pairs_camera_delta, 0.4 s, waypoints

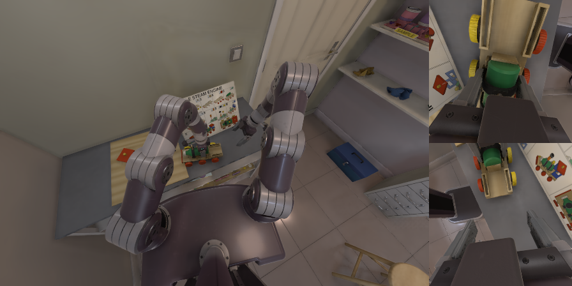R 125 -36 804, -48 52 71, -17 -85 51, 94. L -73 45 869, -1 52 86, 17 84 -51, 61. Base. Camera 837, 0 -52 -85

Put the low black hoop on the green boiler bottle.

L: position x=+1 y=+1 z=+0 rotation rx=-0.1 ry=+0.0 rz=+0.0 grip=+14 | base forward=+0 left=+0 turn_left=+0.0
